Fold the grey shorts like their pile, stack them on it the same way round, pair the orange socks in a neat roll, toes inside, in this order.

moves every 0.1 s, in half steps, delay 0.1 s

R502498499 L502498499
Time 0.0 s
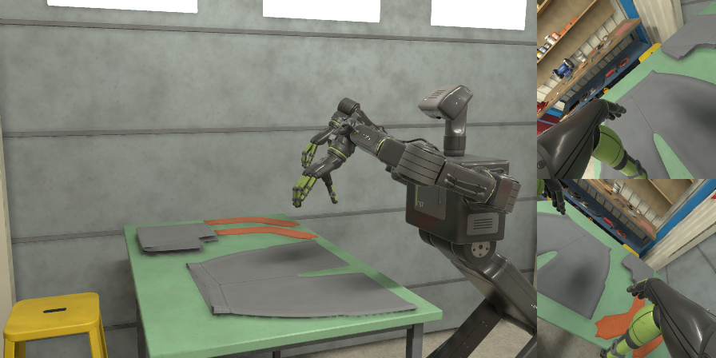C509 R548560693501600500404501473096t515488623i521606624m504606625r487607622l472604602e608541760 L534574604501600500596499527096t515512623i521394624m504394625r487393622l472396602e588540541

B500498502
B500491508
R502498499 B501483516
B501474523
B502466530
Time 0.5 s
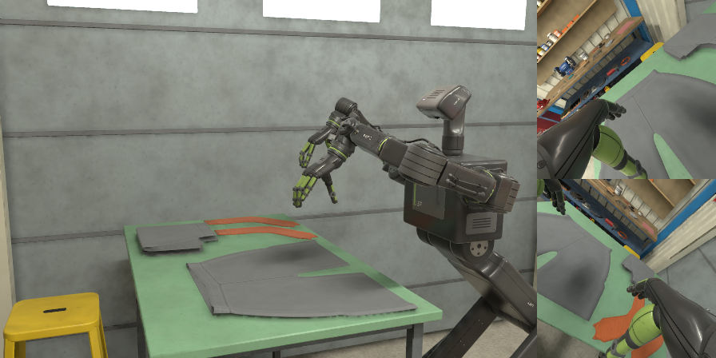C509 R544559694501600500405501469096t515488623i521606624m504606625r487607622l472604602e600541764 L534574604501600500595499532096t515512623i521394624m504394625r487393622l472396602e590539545

B502459536
B503453542
B504448547
B504444550
B504442552
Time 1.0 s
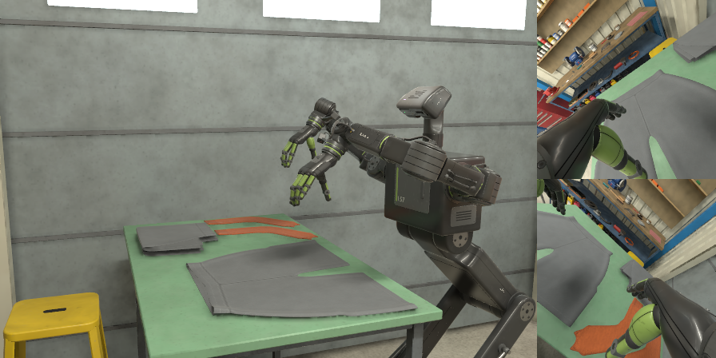C509 R525560702501600500411501454096t515488623i521606624m504606625r487607622l472604602e570541779 L530574612501600500589499547096t515512623i521394624m504394625r487393622l472396602e596539561

B505441553
B505441553
B504442552
B504444550
B504448547
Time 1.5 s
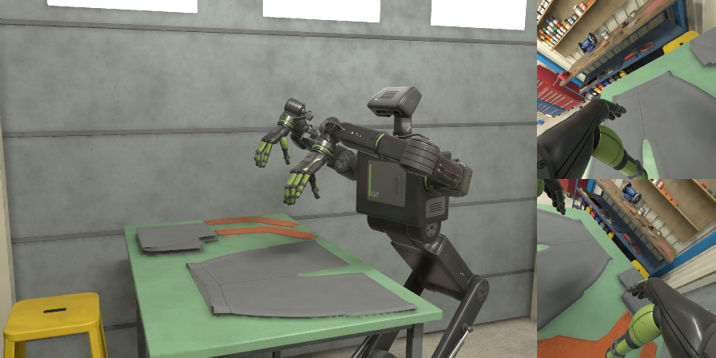C509 R502560706501600500422501437096t515488623i521606624m504606625r487607622l472604602e530541790 L524574618501600500577499563096t515512623i521394624m504394625r487393622l472396602e599540581

B503453542
B502459537
B502466531
B502474524
B501482516
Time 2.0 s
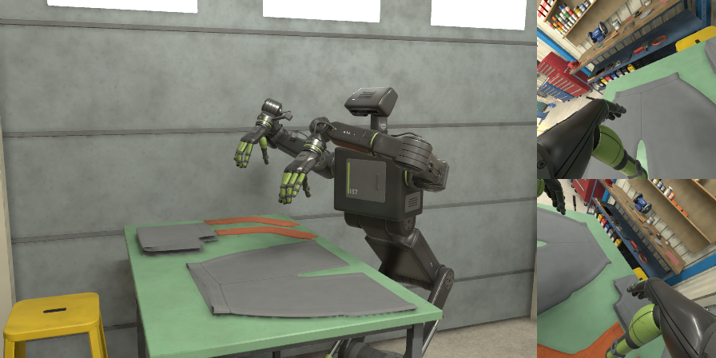C509 R486560706501600500431501427096t515488623i521606624m504606625r487607622l472604602e504540793 L520574622501600500568499573096t515512623i521394624m504394625r487393622l472396602e600540595

B500490509
hold
hold
hold
hold
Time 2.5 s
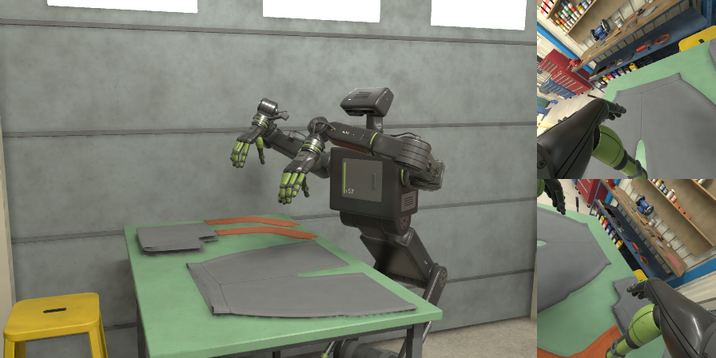C509 R485559705500600501432501426096t515488623i521606624m504606625r487607622l472604602e500540793 L520574621501600500567499574096t515512623i521394624m504394625r487393622l472396602e599540597

hold
L501498502
hold
hold
hold
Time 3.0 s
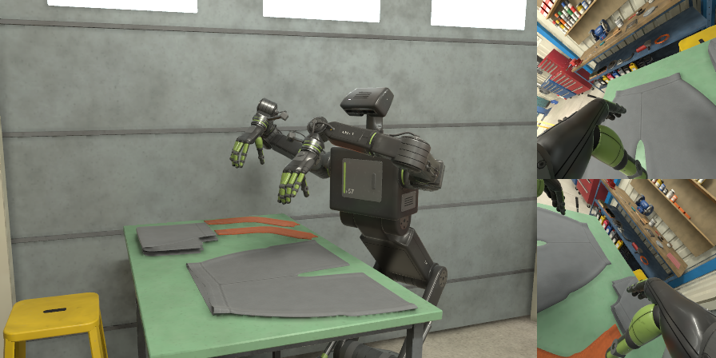C509 R484560705501600500432501426096t515488623i521606624m504606625r487607622l472604602e500541793 L520574622501600500567499574096t515512623i521394624m504394625r487393622l472396602e599539597

hold
hold
R505498497498500497500
R506500491496500493500
R509502485491498489500e497508499
R514504480488498484500e497512502
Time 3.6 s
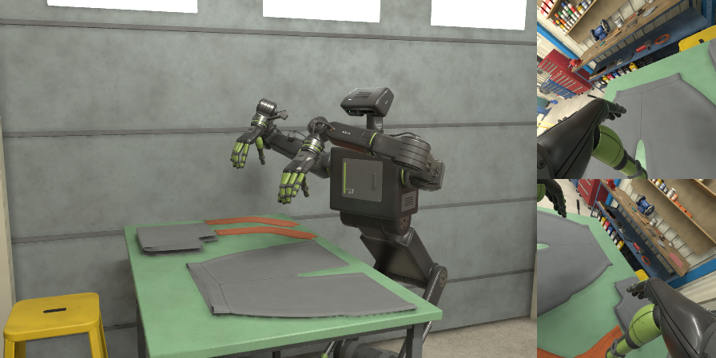C509 R485560703506600497433502426096t515488623i521606624m504606625r487607622l472604602e500542793 L520574622501600500567499574096t515512623i521394624m504394625r487393622l472396602e599540597

R517504473484498477500e494514501
R521502469479498473500e493518500
R524500462475498466500e492520498
R524494459471500461500e491522496
R522488456468502456500e490526499
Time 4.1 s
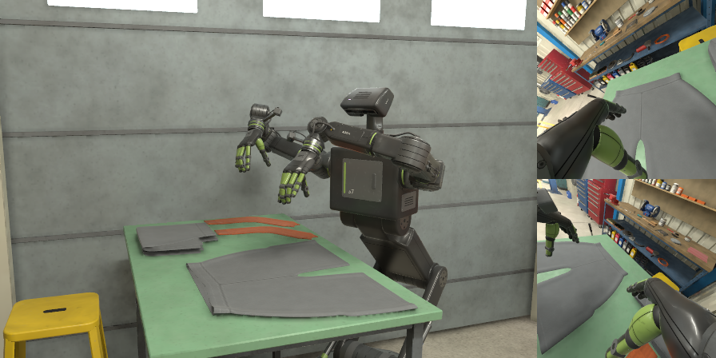C509 R492561694533592478435505424096t515488623i521606624m504606625r487607622l472604602e498546793 L520574622501600500567499574096t515512623i521394624m504394625r487393622l472396602e599540597

R522482451465504451500e488528496
R516474450464506445500e486528492
R508464448461510437500e485534495
R496456448459514434500e485532491
R480452452459518429500e486534492
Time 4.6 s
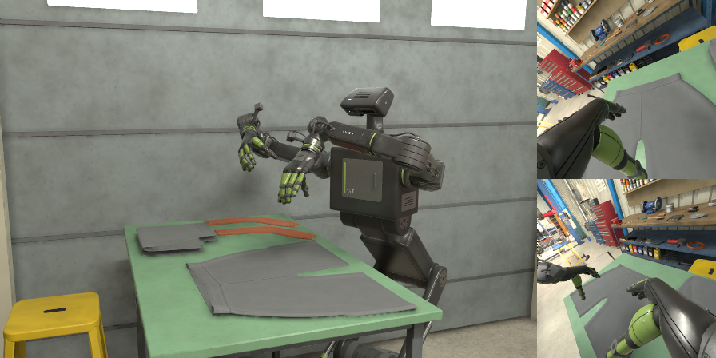C509 R496552679570549448435515426096t515488623i521606624m504606625r487607622l472604602e495553791 L520574622501600500567499574096t515512623i521394624m504394625r487393622l472396602e599539597

R461450456459522422500
R439452458460526416500
R418462461463530413500
R394478469464536407500
R375498476467540401500
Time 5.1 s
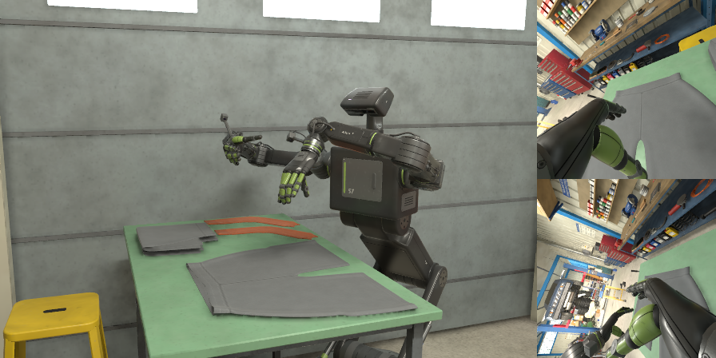C509 R476538667559468426439542433096t515488623i521606624m504606625r487607622l472604602e490563788 L520574622501600500567499574096t515512623i521394624m504394625r487393622l472396602e599539597

R364520485472542393500
R358538494472540381500
R365544506468536372500
R390542516463528368500
R423528519458520374500
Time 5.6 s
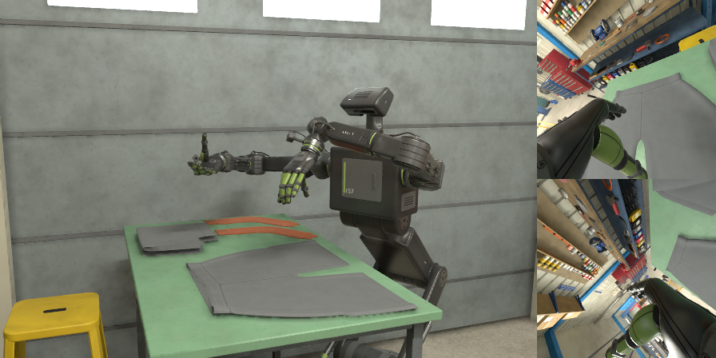C509 R436547666467431436486571431096t515488623i521606624m504606625r487607622l472604602e487570782 L520574622501600500567499574096t515512623i521394624m504394625r487393622l472396602e599539597

R453512519454512383500
R476498515450504392500
R493486511447498399500
R507478507446496404500
R518474506445494407500
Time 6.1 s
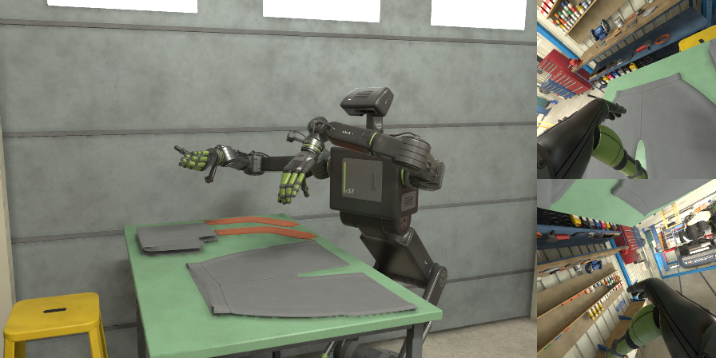C509 R427548671411476461536518408096t515488623i521606624m504606625r487607622l472604602e486570781 L520574622501600500567499574096t515512623i521394624m504394625r487393622l472396602e599539597

R527472502445490410500
R535468500446488409500
R540468496449488409500
R544466494451486408500e497496499
R544470492452486407500e497496495
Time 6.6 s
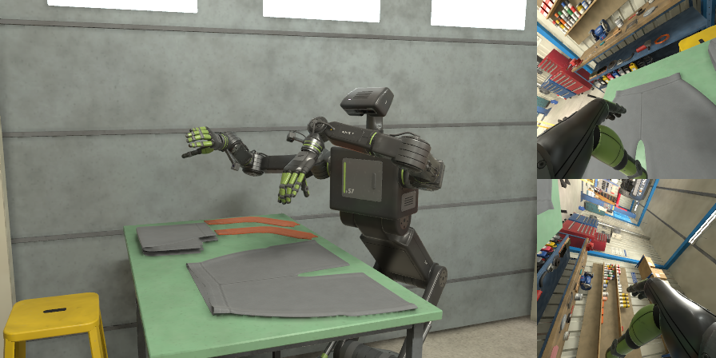C509 R436543670420533449526443422096t515488623i521606624m504606625r487607622l472604602e485569780 L520574622501600500567499574096t515512623i521394624m504394625r487393622l472396602e599540597

R543474490456488405500e493502488
R531490478463488394500e484512474
R508522460478488396500e471524441
R484558439502490423500e464530419
R477584428524490455500e466522410
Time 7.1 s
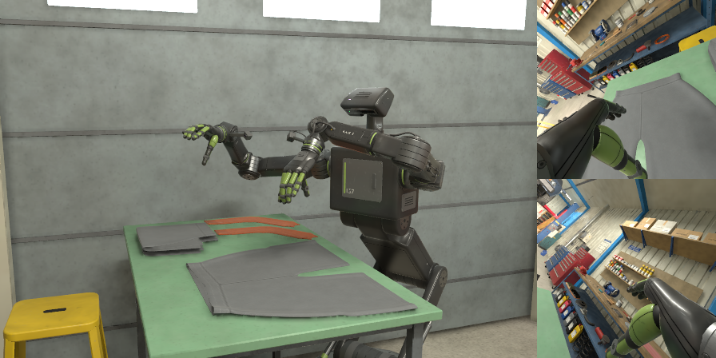C509 R441548661474570433469428437096t515488623i521606624m504606625r487607622l472604602e480574768 L520574622501600500567499574096t515512623i521394624m504394625r487393622l472396602e599539597

R483592423535486481500e472512412
R494588426538484493500e477506413
R505584431539480499500e483502414
R514576435538478505500e487496418
R518566442536478506500e492492423
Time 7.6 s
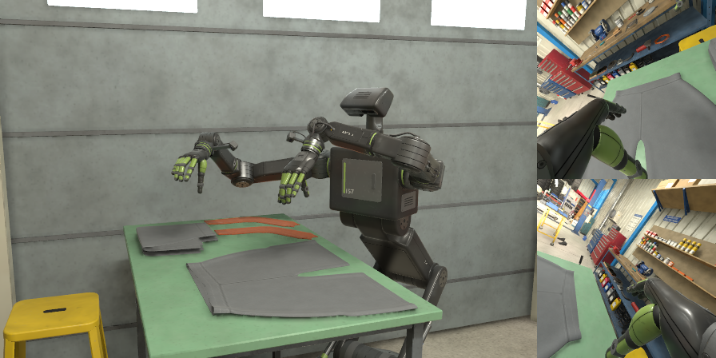C509 R441574642490591460476458412096t515488623i521606624m504606625r487607622l472604602e474575745 L520574622501600500567499574096t515512623i521394624m504394625r487393622l472396602e599539597

R523556450535478507500e495486428
R525546457531476509500e499484433
R525536464529478508500e502484438
R524530471525482506500e503482447
R523522476520482506500
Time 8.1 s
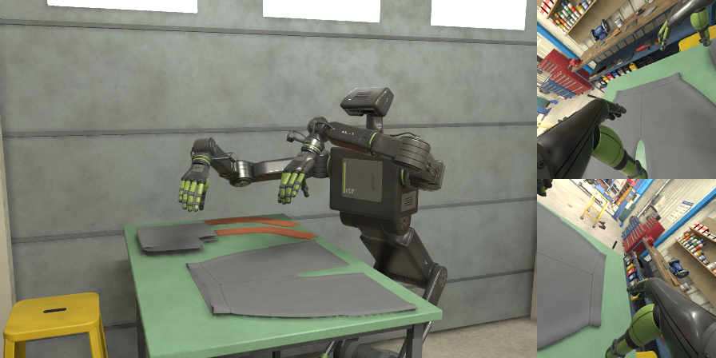C509 R447587631490598486498485401096t515488623i521606624m504606625r487607622l472604602e474571728 L520574622501600500567499574096t515512623i521394624m504394625r487393622l472396602e599539597

R519518481519484507500
R517512485516488507500
R514508489512490504500
R510504494508492502500
R508502498506496501500
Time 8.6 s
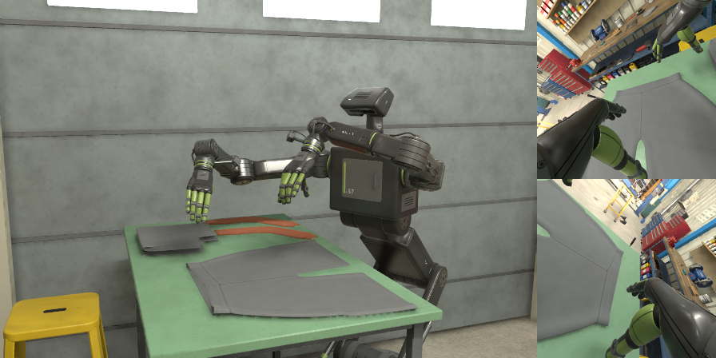C509 R450591628487599498510499400096t515488623i521606624m504606625r487607622l472604602e475569719 L520574622501600500567499574096t515512623i521394624m504394625r487393622l472396602e599539597

hold
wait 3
R504496500
R504494500
R504494500
hold
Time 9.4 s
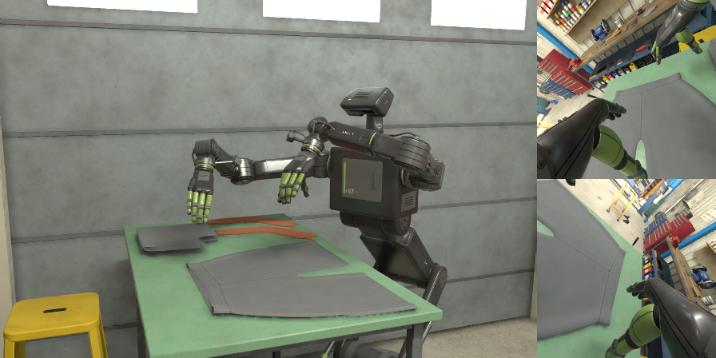C509 R450591628486599499510500401096t515488623i521606624m504606625r487607622l472604602e475568719 L520574622501600500567499574096t515512623i521394624m504394625r487393622l472396602e599539597

hold
R503500501t500508501i500493501m500492500r500492500l500494503 L504502507500506500500t500492501i500507501m500508500r500508500l500506503
R502504499t500512501i500488501m500488500r500488500l500491505 L508508514500514500500t500489501i500512501m500512500r500512500l500509505
R501506497500498500500t500514501i500486501m500488500r500488500 L509512518500518500500t500486501i500514501m500512500r500512500
R502506496t500512500i500489500m500488500r500488500l501494503 L510512520500520500500t500488500i500511500m500512500r500512500l501506503
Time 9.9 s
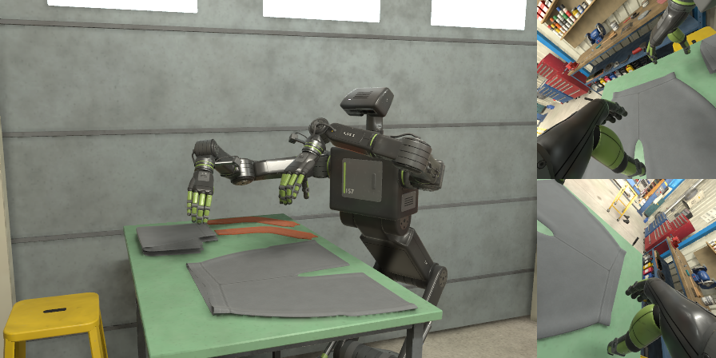C509 R450592628486599499511500401079t515500624i521593626m504595625r488595622l472597606e475569719 L520576624501600500574499568080t515501624i521407626m504405625r488405622l472404606e600541596

R502506496t500512500i500489500m500488500r500488500l501491503 L511512521501522502500t500488500i500511500m500512500r500512500l501509503
R502508496500498500500t500512500i500490500m500488500r500488500l500489502 L510514524501524502500t500488500i500510500m500512500r500512500l500511502
R502508496t500505500i500499500m500499500r500495500l500493501 L510516524500526500500t500495500i500501500m500501500r500505500
R501508497500498500500t501516498i500494499m500497499r500496500l500494499 L511516526500528500500t501484498i500507499m500503499r500505500l500506499
R501510497t500502500i500498500m500498500 L512518528500528500500t500498500i500502500m500502500
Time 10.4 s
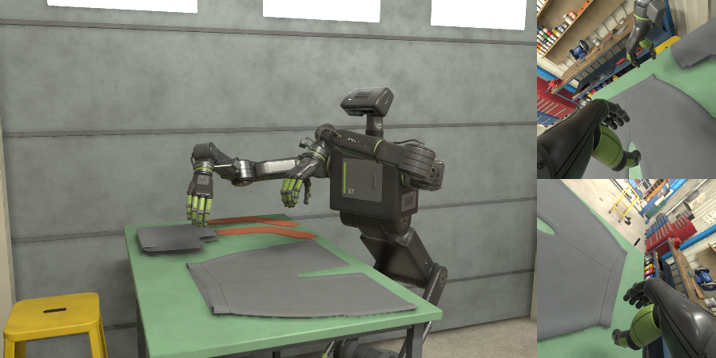C509 R450595627487599498512500401051t515516624i521582625m504583625r488581622l473583609e476570718 L523581631501600500587499549051t515484624i521419625m504417625r488419622l472417609e602545594

R502510496500498500500t501513498i500490499m500493499 L513518529500530500500t501487498i500510499m500507499r500502500
R502510496500498500500t499495500i500499500m500497500r500499500 L512520530500532500500t499505500i500501500m500503500
R501510497500498500500 L512520530500532500500i500499500
R500510496500498500500t499492501 L514520531501532502500t499507501
R500510496500498500500 L514520534501532502500
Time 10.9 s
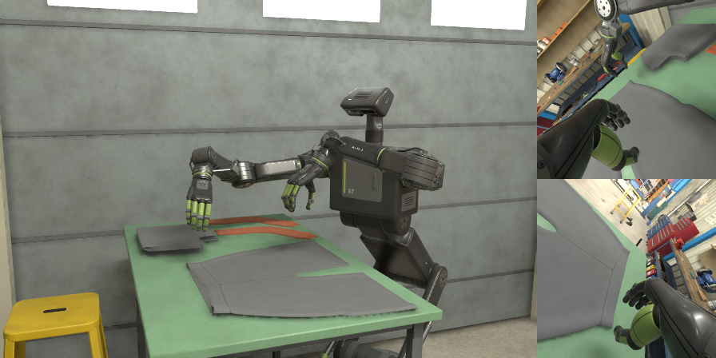C509 R450598626487599498514500401047t515516624i521578625m504578625r488579622l473581609e476571717 L525586639501600500598499521047t515484624i521422625m504422625r488421622l473419609e604551591

R501512494500498500500 L514522534500534500500e506520494
R501512497500498500500 L514522534500534500500e506518494
R501512497500498500500 L514522534500536500500e504522495
R501512494500496500500 L514524534500536500500e502524496
R501514494e502500492 L514524534502536499500e501524497
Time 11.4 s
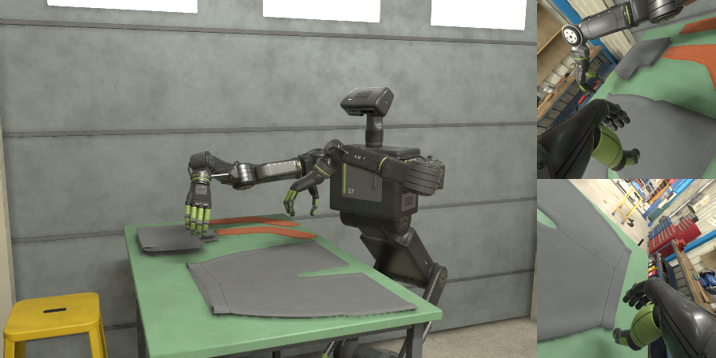C509 R449602624488599498517500401048t515515624i521578625m504578625r488579622l473581609e477573715 L528593648501600499599499488047t515484624i521422625m504422625r488421622l473419609e605556590

R500510496500498500500 L512522535503536501500
R500510496499498498500 L513522537501536502500
R502514496 L515524536500534500500
R501512497500498500500 L514524534500534500500
R500512496 L514524534500536500500
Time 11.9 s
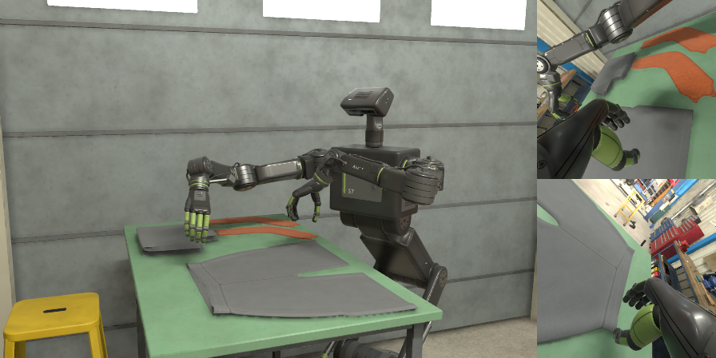C509 R448606623489599498519500402048t515515624i521578625m504578625r488579622l473581609e477574714 L531600658500600500590500456047t515484624i521422625m504422625r488421622l473419609e603562591

R501512494500498500500 L514522534500534500500
R501512494500496500500 L513520532500534500500
R502510496 L513522532500534500500
R501510497500498500500 L513520532501532502500
R501510497 L513520532501530502500
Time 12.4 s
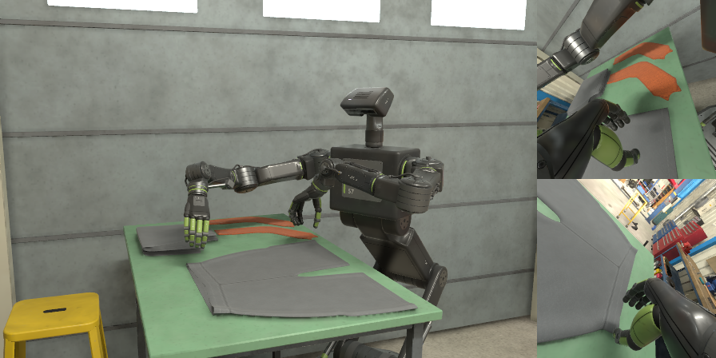C509 R448610622489599498521500402048t515515624i521578625m504578625r488579622l473581609e478575712 L534606667500600500571500429047t515484624i521422625m504422625r488421622l473419609e600568592

R501510494500498500500 L511520529500530500500
R501508494 L511518529500528500500
R501508497500498500500 L511516526500526500500
R502508499 L511516526500526500500
R501508497500498500500 L510516524500526500500
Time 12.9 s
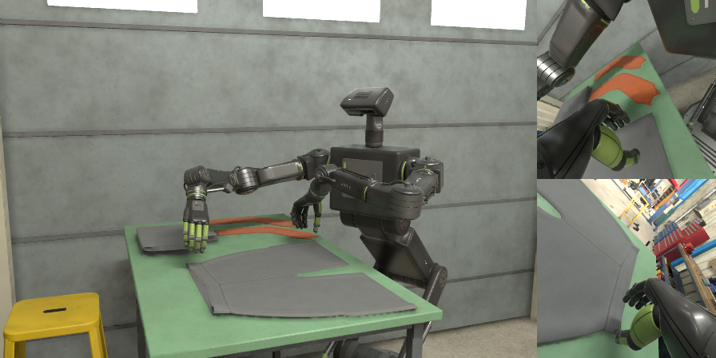C509 R448613621489599498523500403048t515515624i521578625m504578625r488579622l473581609e479576710 L537612674500600500549500413047t515484624i521422625m504422625r488421622l473419609e595573595

R501506497 L511514521500522500500
R503506498 L510512520500520500500
R503506498500498500500 L509512518500518500500
R502504499 L508510516500516500500
R502500499 L505504509500510500500
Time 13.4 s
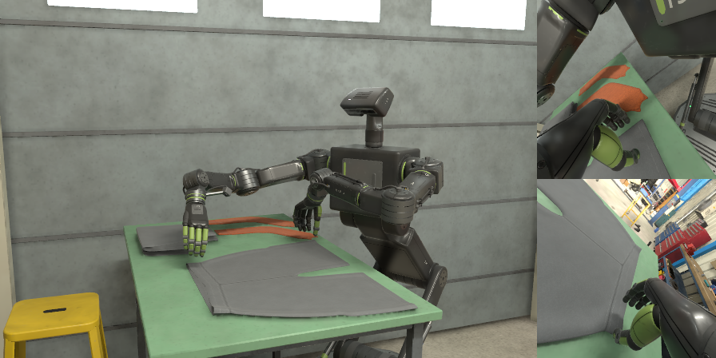C509 R447616620490599498524500403048t515515624i521578625m504578625r488579622l473581609e480577708 L538615680500600500532500405047t515484624i521422625m504422625r488421622l473419609e591577598

hold
L503498501
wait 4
L504498500
hold
hold
hold
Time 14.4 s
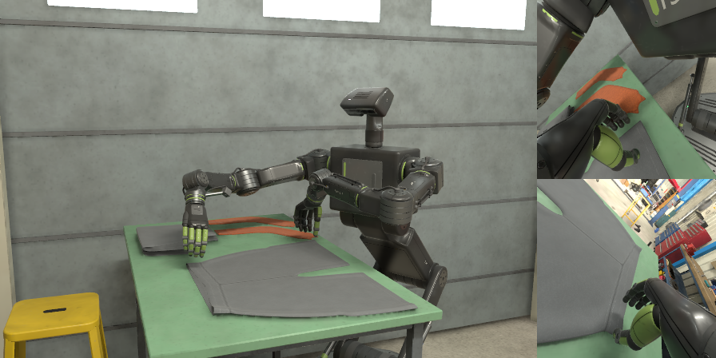C509 R447616620490599497524500403048t515515624i521578625m504578625r488579622l473581609e480577708 L539616680500600500531500405047t515484624i521422625m504422625r488421622l473419609e591577598

R503504498 L503504501
R502510496 L502510499501498502500e505500497
R502514496501498497500 L503516498501496502500
R501516494 L503518498500496500500
R503518493499496498500 L503520498500496500500
R503516493 L502520496500496500500
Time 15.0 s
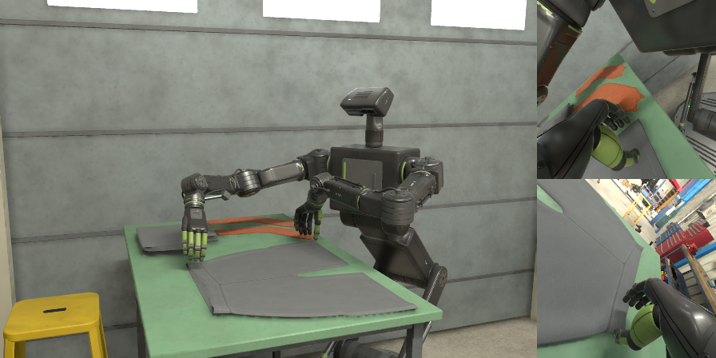C509 R447620618491600498526500403048t515515624i521578625m504578625r488579622l473581609e481578705 L539620680500600500533500406047t515484624i521422625m504422625r488421622l473419609e592579598

R501514494500498500500 L503518498500496500500
R502512496 L502514499
L502506499499498503500
hold
L503498501500500500500
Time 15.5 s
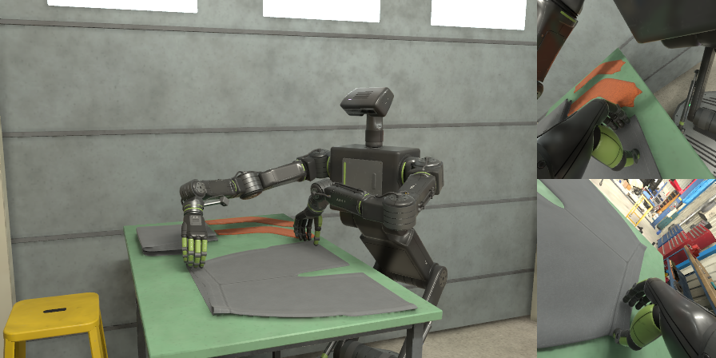C509 R447623617492600497527500404048t515515624i521578625m504578625r488579622l473581609e482579704 L539624679499600500536500407047t515484624i521422625m504422625r488421622l473419609e593580598

hold
R503498501
hold
R503500501 L503502501
R503502501 L503504501
R503504501 L503504501
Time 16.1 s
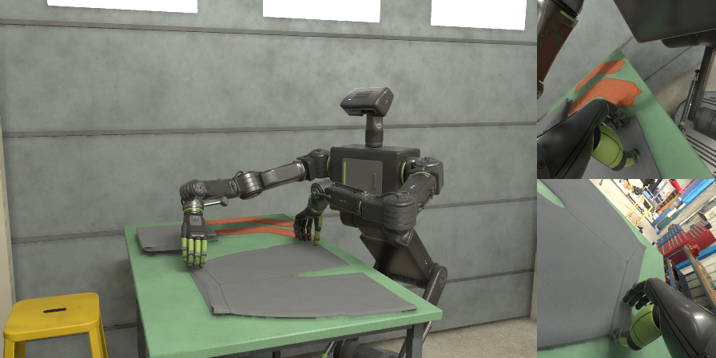C509 R447624617492600497527500404048t515515624i521578625m504578625r488579622l473581609e482579704 L539624679500600500536500407047t515484624i521422625m504422625r488421622l473419609e593581598

R503504501 L503504501
R503504501 L503504501
R503504501 L503504501
R503504501 L503506501
R502504499t500501500r500496500l500497500 Lt500499500r500505500l500504500
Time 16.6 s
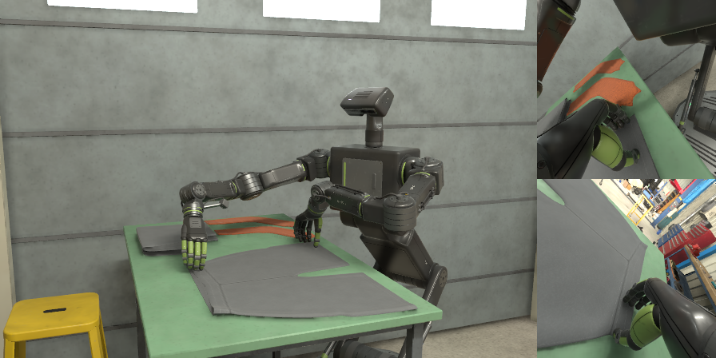C509 R447626617492600497527500404048t515515624i521578625m504578625r488579622l473581609e483580703 L539625679500600500536500407048t515485624i521422625m504422625r488421622l473419609e593581598

R502506499t501507499i500497500m500499500r500494500l500495500 L503504498t501493499i500503500m500501500r500506500l500506500
R503506498t501515498i500493500m500497500l500495500 L504504495t501486498i500506499m500503500
R502506496t502524495i500488498m500494499r500497500 L504504495t502477495i500511498m500505499
R502506496t503530491i500483496m500491498r500497500l500497500 L504504495t503470491i500516497m500509498r500502500l500502500
Rt502521494i500485497m500492499r500495500l500495500 Lt503477493i500514498m500509499r500504500l500503500
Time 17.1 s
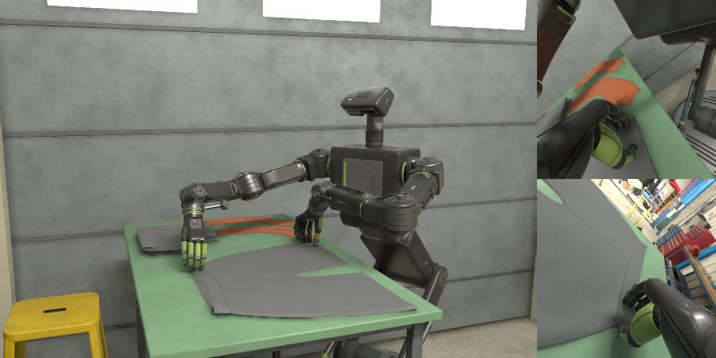C509 R447626616492600497527499404023t516534621i521570624m504573624r488573622l473575609e484580702 L539625678500600500536500407024t515468621i521430624m504426624r488427622l473425609e594582598

R501504502t500507498i500491499m500494500r500494500l500494500 L503502498t501489498r500506500l500505500
R503502501t499497502i500496500r500494500l500494500 L505502497t500500502i500505500m500504501r500507500l500506500
R502504499t499496502i500497500r500495500l500495500 L504504495t500504503i500503500r500506500l500506500
R502506499t499494503i500499501m500500501r500498500l500498500 L504504495t500507503i500500501m500501501r500502500l500503500
R502506499t498488504i500506502m500503501 L504504495t500511504i500496501r500499500l500499500
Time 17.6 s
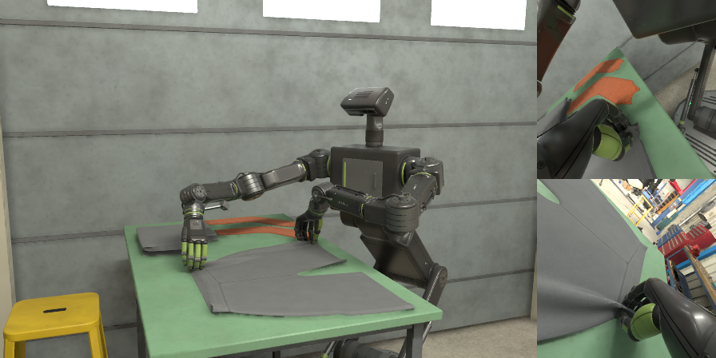C509 R447626615492600497527499404008t517541620i521562623m504565624r488565622l472567609e484580701 L539626678499600501536501407005t516457620i521440623m504435624r488435622l473433609e595582597

R502506499t498485504i500506502m500501502r500502500l500502500 L503506493t499514504i500494502m500499501r500498500
R501506497t499491503m500501502r500499500l500499500 L503506493t499509503m500498501r500502500l500501500
R502508496t500503500i500501501m500499500r500497500l500497500 L505506492t500502501i500498501m500499501r500505500l500505500
R503508498t501513497i500496499m500498499 L505506492t501495499i500502500m500501500
R503508498t502522493i500491498m500495498r500497500l500498500 L503506493t502487496i500507498m500504499
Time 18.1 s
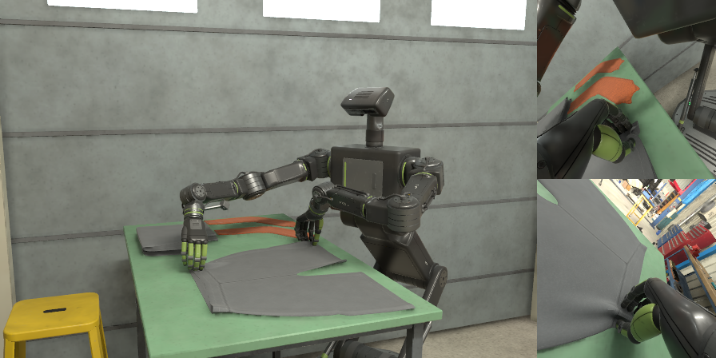C509 R448626615492600497527499404019t515531624i521564625m504566625r488563622l472565609e485579699 L539625677499600501536501407015t515465623i521436625m504433625r488437622l472435609e596582597

Rt503525490i500488496m500493498 L503506493t503480492i500511497m500506498
R502506499t503523489i499487496m500493498l500498500 L504504495t503478490i499513496m500507498r500501500l500501500
R503506498t503523489i499486496m500494498r500499500 L505504497t503481491i499512496m500507498r500502500
R503504498t503524488i499485495m500494498r500498500l500498500 L504504495t503480490i499514495m500507498l500502500
R502506496t503525487i500484494m500493497r500497500l500498500 L505504492t504480489i500515494r500503500l500502500
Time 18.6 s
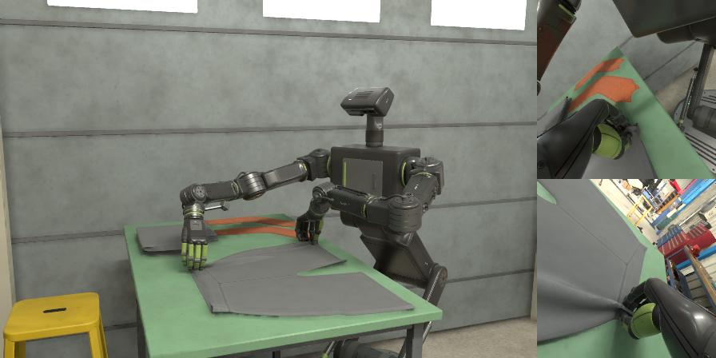C509 R448626614492600497527499404003t516543621i520560624m504562624r488561622l472562609e485579698 L540625676499600501536501407000t515454620i520440624m504438624r488440622l472438609e596582596

R502506496i500483494m501492498l500498500 Lt504479489i500516494m500508498l500503500
R504506495t503525487l500498500 L504506495r500503499
Rt503526486m500492497r500499500 L506506494t503478488i499517494m501508497
R505506497t502527486i498483494r500498500l500498500 L506506494m501508497l500501500
Ri498482493m500492497 Li498518493r500502500l500501500
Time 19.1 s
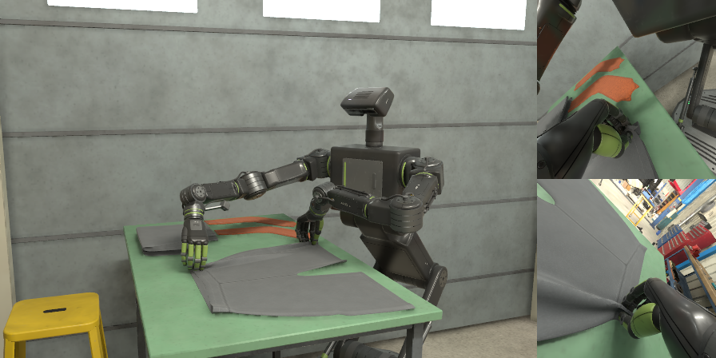C509 R448626613492600497527499404003t517542622i522560625m504560624r488558622l472559609e486578697 L540625675499600501536501407000t516453620i522440625m504439624r487443621l472441609e597582596

Lt503477488m500509497l500501500
R501504502t503528486m501492497r500499500 Li499518493
Rt503528485l500499500 Li500519493l500501500
Ri499481492m500491496 L503504498t504477487m501509496r500502500
R503506501r500499500 Ll500501500
L503506498t504476487i499520492
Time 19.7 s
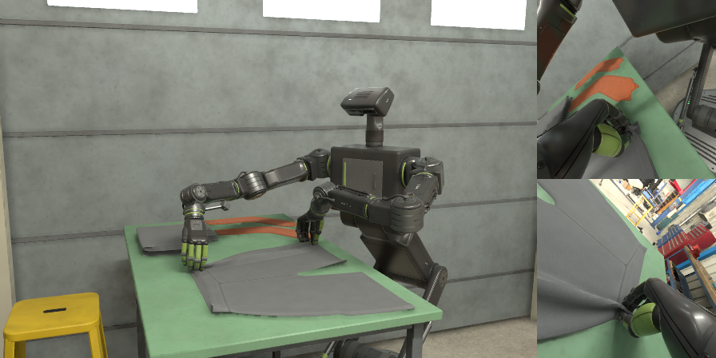C509 R448626612492600497527499404002t517543622i521560625m503560625r488555622l472557609e486578697 L540625674499600501536501407000t516453621i521440625m504440625r487445622l472443609e597582596

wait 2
Lm500510496l500501500
hold
Lt503476486
R501504502 L504504500r500501500
R503500501 L506494499
R502496499502500503500i499480492 L505482497
R503490498500500504500t503528485 L504470495502502499500
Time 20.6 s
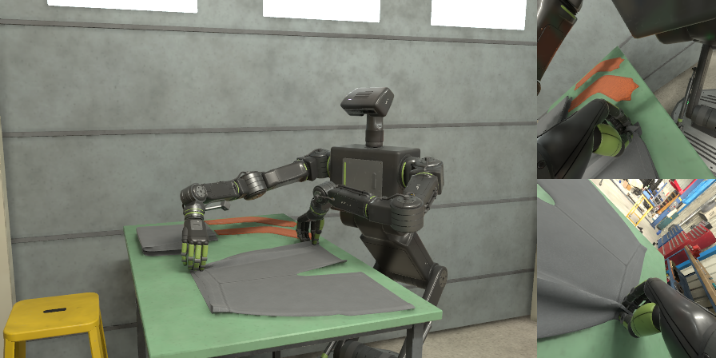C509 R448626612491600498527500404002t517543622i521560625m503559625r488555622l472557609e486578697 L540624674500600500536500407000t516453621i523441625m504441625r487446622l472444609e597581595

R504486500499500506500 L504462495503502501500
R506484501499500506500 L505458492504500502500t503476486
R506482499499502506500l500499500 L506456491506500501500
R505480497499502506500 L507454489506502501500
R505480497499500506500 L505450485504502502500
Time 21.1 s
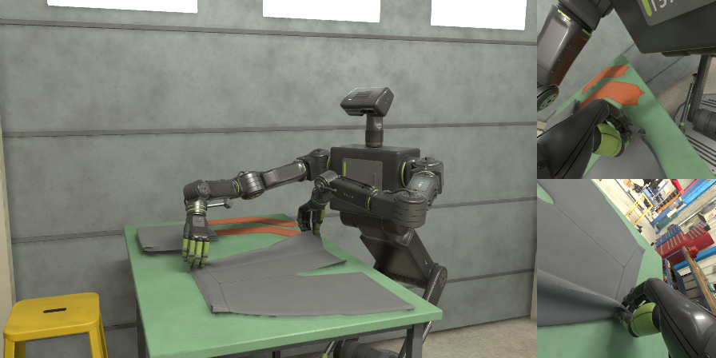C509 R449622612486599497527500404002t517543622i522561625m503559624r488555622l472557609e484578700 L541613672499600505534505406000t516452620i523441625m504442625r487446622l472444609e600577593

R505480497498500508500 L507448484504502502500
R505480497498502508500 L507448481506502501500
R507480496499502506500 L509450480506500501500
R507478496499500506500 L508450479506500501500
R507478496498500508500t502528485 L509450476506502501500
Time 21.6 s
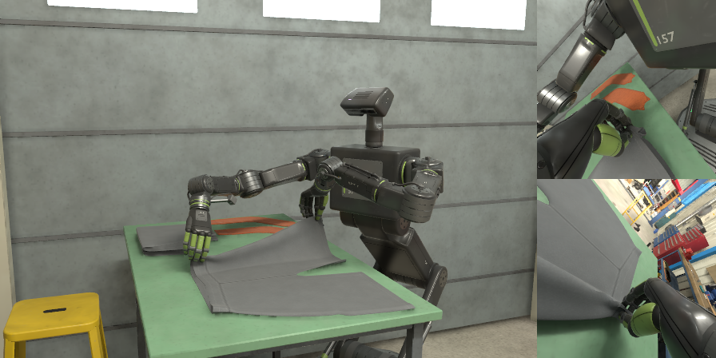C509 R449617610480598495526500403002t517543622i522561625m503559624r488555622l472556609e483577702 L542599667497600509533510406000t516452620i523441625m504442625r487446622l472444609e604572591

R505480497498502508500 L510450475506502501500e518480491
R506482494497502507500 L511452472504502502500
R506482494499500506500r500499500 L512454469506502501500
R506482494500500507500 L512458469506502501500
R507480493498502508500 L512460469
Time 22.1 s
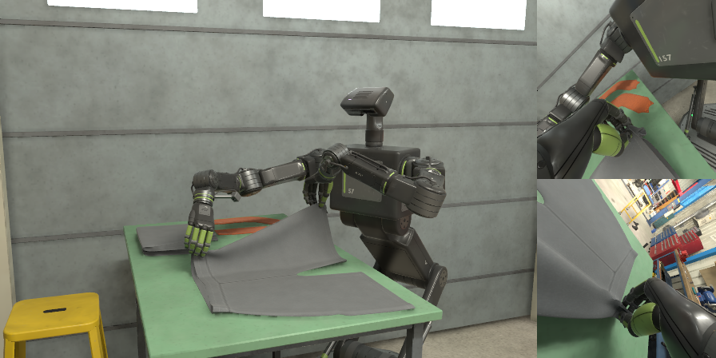C509 R450612609474596494525501403002t517543622i522561625m503559624r488554622l472556609e482576703 L544587659495599514531515406000t516452620i523441625m504442625r487446622l472444609e609569589

R506482494497502507500 L512464469503500501500
R504484495499500506500i498479492 L511468472506500501500
R506486494499500506500 L511472472506502501500t504477487
R506488494499500506500 L511474472
R504490495t503529484m501491496 L510478478503500501500
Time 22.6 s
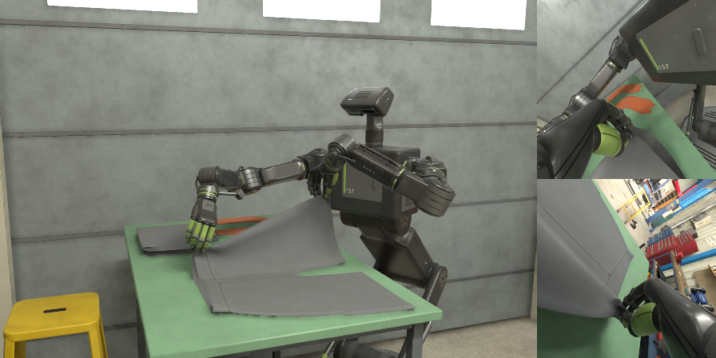C509 R451609606468595492525500403002t517543622i521561626m503559624r488554622l472556609e482575703 L547579651494598518530519407000t515452620i523441625m504442625r487446622l472444609e614567587

R505490497499500503500 L507482481503500501500
L504488488
Ri499478491l501499500 L503494498i496520492l500501500
hold
Lm501509496r500501500
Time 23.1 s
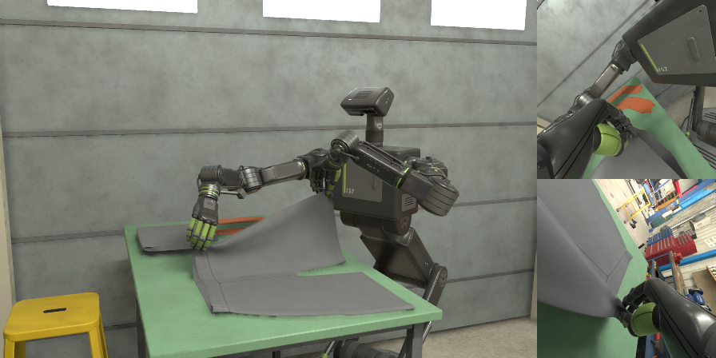C509 R451608606467594492525500403001t518543622i523560626m504559624r488554622l473556609e482575703 L548576648494598519530520407000t513451620i519441625m504442625r487446622l472445609e615567587

Lt506477487
Li501521491
R501498502
hold
R501498502
hold
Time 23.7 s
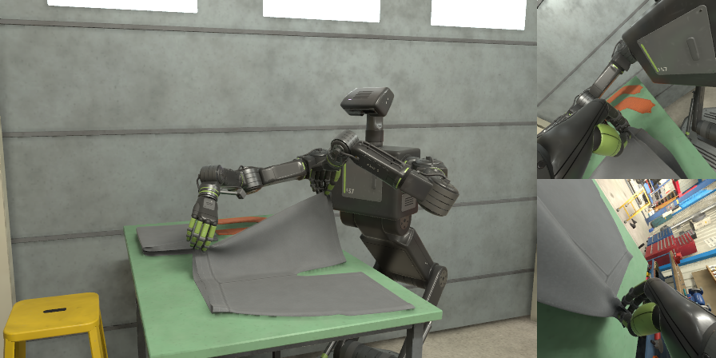C509 R451608606467594492525500403001t519543622i524560626m504558624r488554622l473555609e482575703 L548576648494598519530520407000t513451620i518441625m504442625r487447622l472445609e615567587

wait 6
B501501500
B504508500
B511519500
B518531500
B523541501
